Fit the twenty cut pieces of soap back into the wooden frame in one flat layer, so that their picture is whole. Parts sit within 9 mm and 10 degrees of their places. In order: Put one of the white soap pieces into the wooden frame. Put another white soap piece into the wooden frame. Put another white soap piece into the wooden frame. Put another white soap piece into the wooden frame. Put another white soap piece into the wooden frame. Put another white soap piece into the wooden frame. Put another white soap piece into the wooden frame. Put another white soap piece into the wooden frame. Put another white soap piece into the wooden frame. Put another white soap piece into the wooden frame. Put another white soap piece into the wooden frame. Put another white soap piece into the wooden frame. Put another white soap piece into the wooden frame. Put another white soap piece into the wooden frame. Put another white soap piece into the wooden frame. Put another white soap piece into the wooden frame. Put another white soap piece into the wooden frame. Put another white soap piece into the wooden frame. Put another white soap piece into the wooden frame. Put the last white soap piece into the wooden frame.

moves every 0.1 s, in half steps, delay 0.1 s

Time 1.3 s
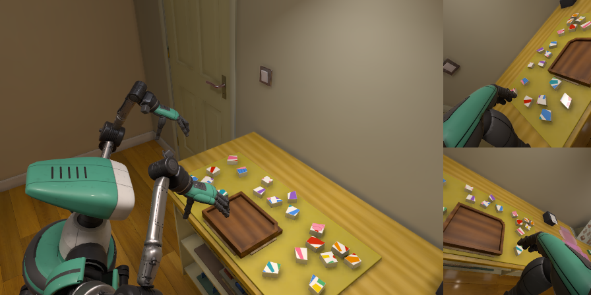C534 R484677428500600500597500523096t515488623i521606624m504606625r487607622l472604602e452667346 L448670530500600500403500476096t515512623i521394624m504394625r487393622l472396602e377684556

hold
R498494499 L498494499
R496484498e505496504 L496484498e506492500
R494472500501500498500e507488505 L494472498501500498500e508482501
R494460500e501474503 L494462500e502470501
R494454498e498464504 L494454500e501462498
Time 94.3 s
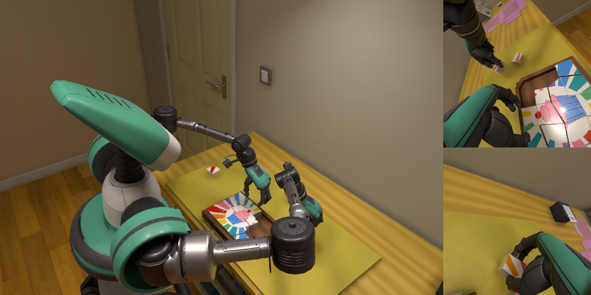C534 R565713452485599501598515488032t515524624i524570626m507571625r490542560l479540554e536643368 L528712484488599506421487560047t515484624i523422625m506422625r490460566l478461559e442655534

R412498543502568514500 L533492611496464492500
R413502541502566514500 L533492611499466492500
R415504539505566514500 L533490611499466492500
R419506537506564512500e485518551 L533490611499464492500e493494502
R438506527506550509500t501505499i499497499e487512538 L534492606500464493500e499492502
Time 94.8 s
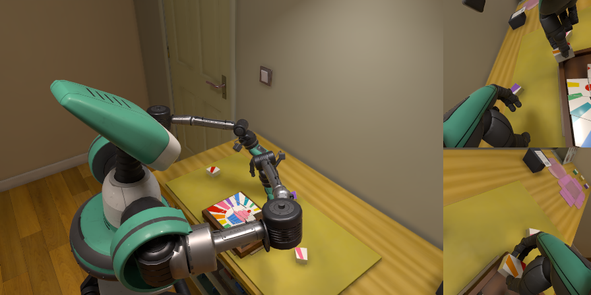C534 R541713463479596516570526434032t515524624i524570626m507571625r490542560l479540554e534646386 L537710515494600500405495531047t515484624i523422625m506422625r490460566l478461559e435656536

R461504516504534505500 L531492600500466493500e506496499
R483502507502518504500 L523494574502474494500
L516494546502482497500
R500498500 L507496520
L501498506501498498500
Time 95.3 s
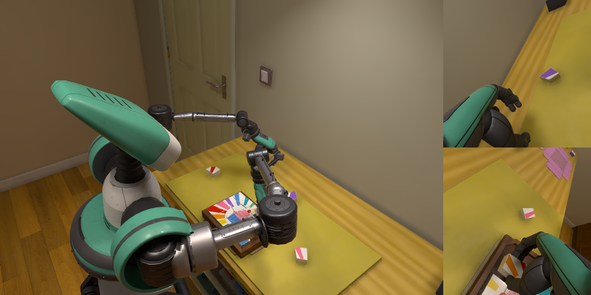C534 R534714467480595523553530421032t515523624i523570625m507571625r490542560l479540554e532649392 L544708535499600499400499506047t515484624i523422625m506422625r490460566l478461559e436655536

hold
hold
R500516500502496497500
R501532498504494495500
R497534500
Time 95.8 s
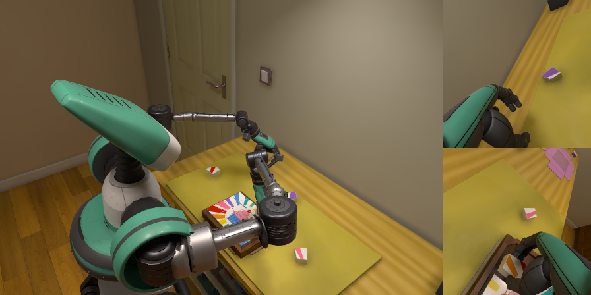C534 R534716467481595523555530422032t515523624i523570625m507571625r490542560l479540554e532649392 L544708536500600500400500506047t515484624i523422625m506422625r490460566l478461559e436655536

R495528504
R493518502
R494510501t500504500i500498500m500498500
Rt500501500i500499500m500499500
R498502499t500499500i500501500m500501500
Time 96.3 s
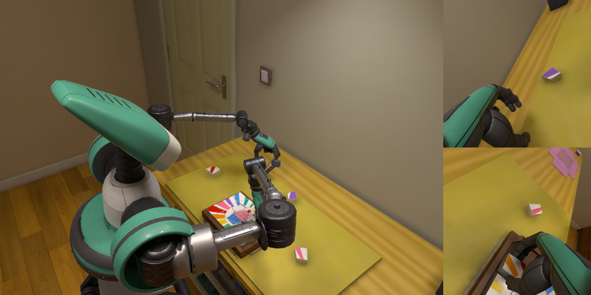C534 R533722467481595524556530423032t515523624i524570625m507571625r490542560l479540554e532652392 L544708536500600500400500506047t515484624i523422625m506422625r490460566l478461559e436655536

Rt500499500i500501500m500501500
R499500502t500498500i500502500m500502500
R496498505t500498500i500503500m500503500
R493498507t500495500i500505500m500505500r500500501l500500501
R493498507i500505500r500500502l500499502
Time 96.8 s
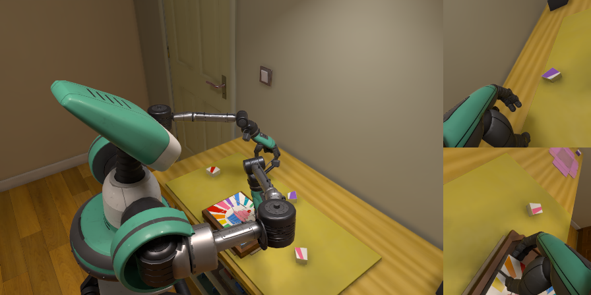C534 R532722468481595524556530423038t515521625i524573625m507574625r490542560l479540554e531653393 L544708536500600500400500506047t515484624i523422625m506422625r490460566l478461559e436655536

R493498507t500496500l500499504
R495498506r500500502l501499503
R498498503r500500502l501499502
R500496500l500500502
R501490498r500500502
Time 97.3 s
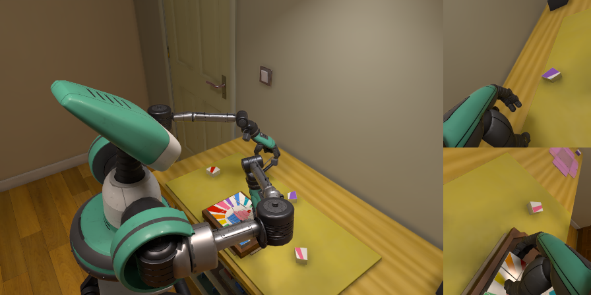C534 R531722469481595524556530423046t515516625i524577625m507577625r490541563l479539558e531653395 L544708536500600500400500506047t515484624i523422625m506422625r490460566l478461559e436655536

R502472497
R501460496500498500500t500499500i500502500m500502500r500500502
R504470495500488500500r500499501e503478492
R509488491498474499500i500501500e505482486
R515498483498454496500t500499500r500499501e510486473
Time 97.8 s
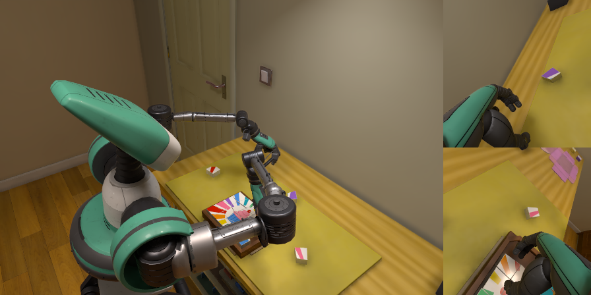C534 R532715468480595523561530427048t515515625i524579625m507579625r490541565l478539560e531649393 L544708536500600500400500506047t515484624i523422625m506422625r490460566l478461559e436655536

R520498480498438496500e513484462
R521496478498430496500e512482459
R519496477496430495500
R519498477498430493500
R521498478499428494500 L502500497
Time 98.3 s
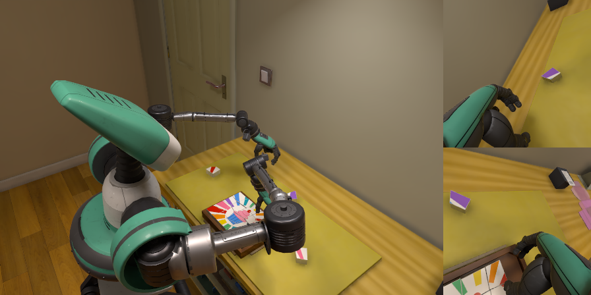C534 R537715462475597506593526474049t515515625i524579625m507579625r490540566l478539560e534645383 L544708535500600500400500506047t515484624i523422625m506422625r490460566l478461559e436655536

R519498477499428494500e508488441 L513506482
R519498477502428494500e505486442 L527512463
R518498476502430494500 L544518443
R518500476502430494500 L556522427
R519500477504428495500 L560522420
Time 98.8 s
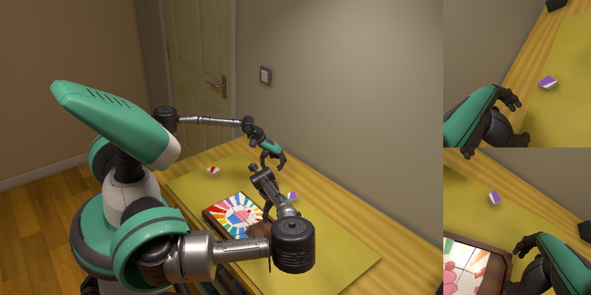C534 R542715456482598491590520538049t515515625i524579625m507579625r490540566l478539560e536643368 L551711526499600500400499506047t515484624i523422625m506422625r490460566l478461559e442656534

R518500476502428497500 L560520420e565504465
R518498476505430496500 L558520421e563502461
R518498476505430496500 L553518427
R519500474505428496500 L538520448
R519500474504428498500 L524516470
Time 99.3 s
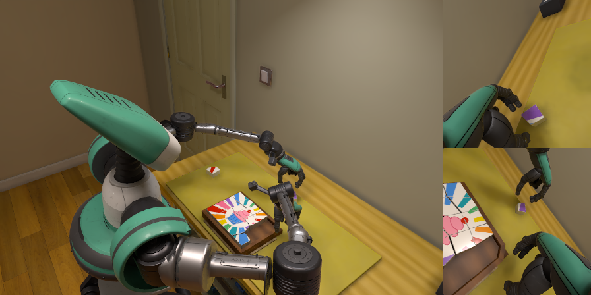C534 R548715449493599486547515587049t515515625i524579625m507579625r490540566l478539560e535644352 L567717506499600500400499507047t515484624i523422625m506422625r490460566l478461559e459658524

R519500474506428499500e494512474 L509510487
R518498476506428499500
R519498474506428499500
R519500474506428499500 L499496502500498500500
R519502474506428502500
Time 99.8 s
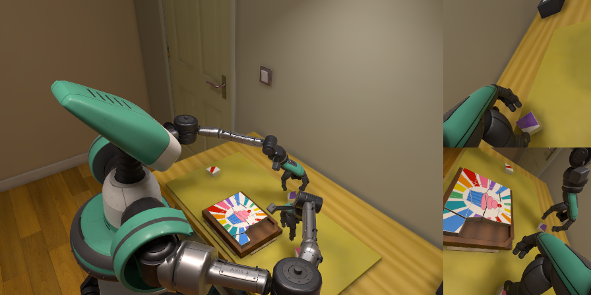C534 R553715442502599490483510598049t515515625i524579625m507579625r490540566l478539560e534649345 L569719503500600500400500506047t515484624i523422625m506422625r490460566l478461559e462659521

R519502474505428504500
R519502474503428502500e509514536
R519506477503428502500e508508543
R519508477503428502500e508510553
R516510477502428504500e506512559 L500500500
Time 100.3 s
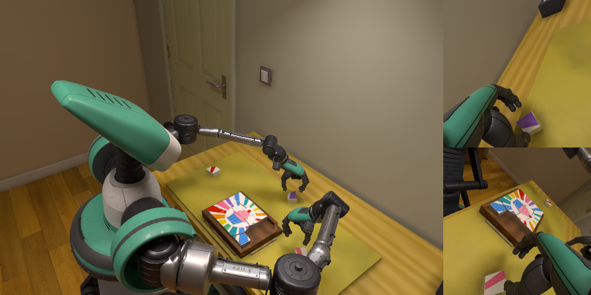C534 R559716436504600497425505566049t515515625i524579625m507579625r490540566l478539560e535655352 L569719503500600500400500506047t515484624i523422625m506422625r490460566l478461559e462659521

R518512479502428504500e506508566
R517514480502430504500
R513510485500446503500
R507506490499466502500
R502502497497484500500
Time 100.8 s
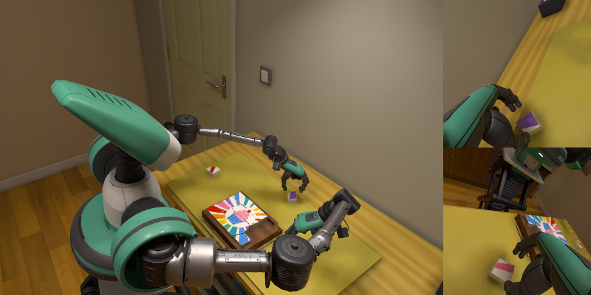C534 R563719431500600501401500514049t515515625i524579625m507579625r490540566l478539560e536657367 L569719503500600500400499506047t515484624i523422625m506422625r490460566l478461559e462659521

R501500498498496499500
hold
hold
L499520502500502500500
L500540503t500497500i500503500m500503500
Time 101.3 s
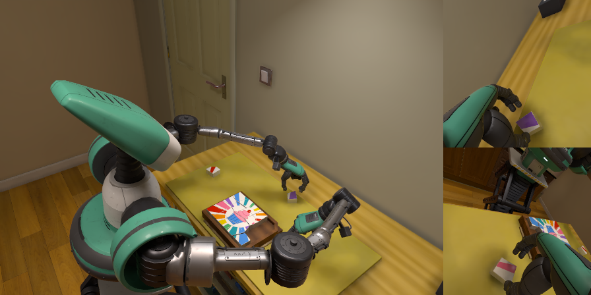C534 R563719430500600500400500510049t515515625i524579625m507579625r490540566l478539560e536658370 L569719503500600500400500506047t515484624i523422625m506422625r490460566l478461559e462659521

L500544503t500492500i500508500m500509500
L500536500t500498500i500502500m500502500
L498522499t500495499i500502499m500502499r500500498l501500499
L498508499t500499500i500502500m500502500r499500500l501500500
L500502500t500496500i500505500m500505500
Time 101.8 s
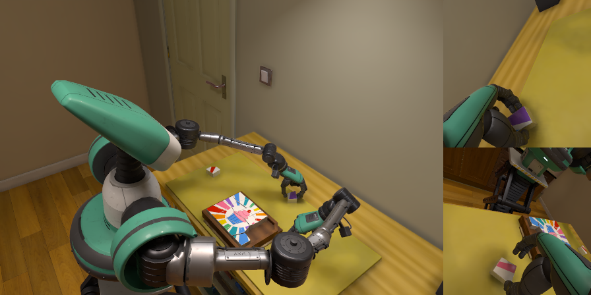C534 R563719430500600500400500510049t515515625i524579625m507579625r490540566l478539560e536658370 L569729504499600500400499507037t515479624i523427625m506427625r490460565l479461559e463664520

L500500500r500500501l500500501
Lt500501500i500502500m501500500
L500498500t500496499m500502499r500500499l500500499
L500490500t500495499r500500497l500500498
L500478500t500494499i500502499l501500497
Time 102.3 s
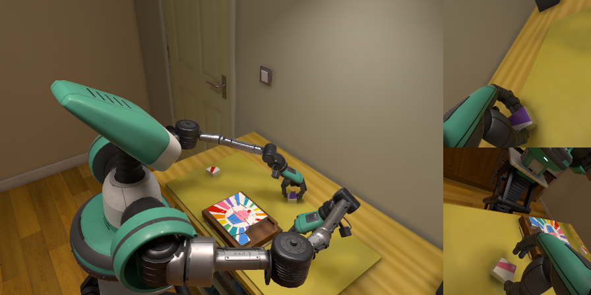C534 R563719430500600500400500510049t515515625i524579625m507579625r490540566l478539560e536658370 L569729504499600500400499507034t515478624i524429626m507430625r490460566l479461559e463664519

L500462500r500500497e498478506
L495452496m500503499r500500497l501499498e495472511
L484456481499496502500l500499498
L470470463499490504500r500499498
L454472441500484510500
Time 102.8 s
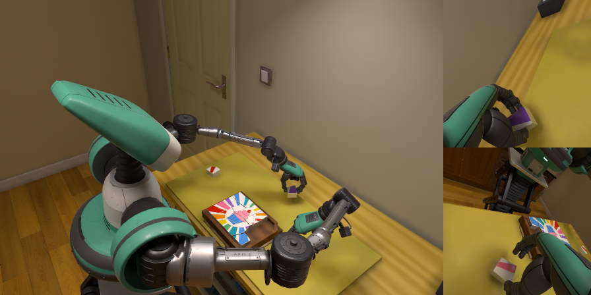C534 R563719430500600500400500510049t515515625i524579625m507579625r490540566l478539560e536658370 L566719501499600500400499504033t515477624i524430625m506430625r490460561l479460555e462659522

L439470424499476514500
L432476416499472514500
L431484415498472516500e504478498
L431492415498474516500e510480493
L432496413497474515500e518488486
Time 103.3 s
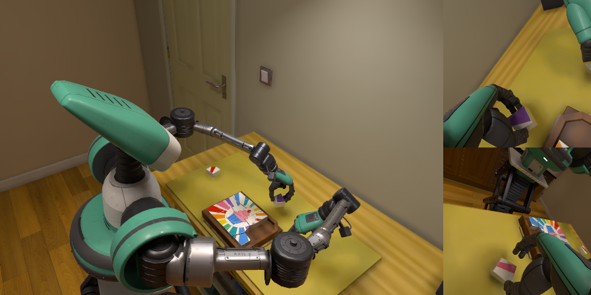C534 R563719430500600500400500510049t515515625i524579625m507579625r490540566l478539560e536658370 L550713480488599497403488481033t515478624i524430625m506430625r490459561l479460555e460653524

L430500412495472516500e523496482
L429500414495472516500e525500479
L431504415494474515500e528504476
L436506421494474515500e527504473
L452506440495480511500
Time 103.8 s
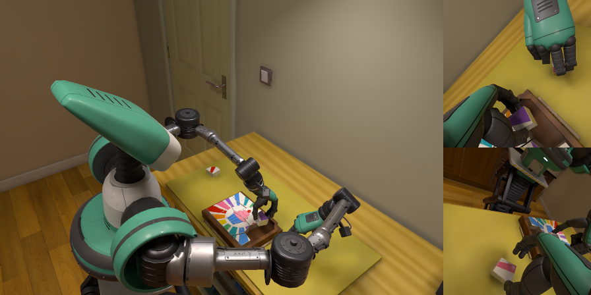C534 R563719430500600500400500510049t515515625i524579625m507579625r490540566l478539560e536658370 L531713457478597488413475458033t515478624i524430625m506430625r490459561l479460555e465652519

L473502463495488506500
L486504482t501495499r500499499l500500499
L495500496500498503500
hold
hold
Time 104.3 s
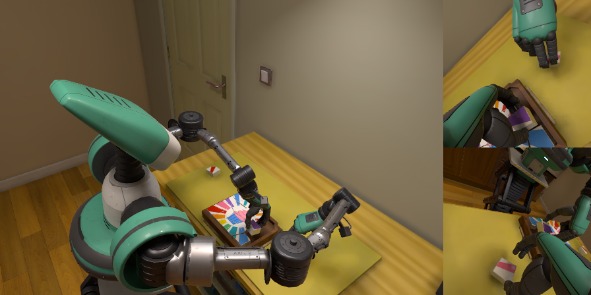C534 R563719430500600500400500510049t515515625i524579625m507579625r490540566l478539560e536657370 L525714450475595484418470451033t516477624i524429625m506430625r490458560l478460554e468653516

L501516498499502502500
L503530500
L500534500
R500502500 L497528500
R498518499 L496520502
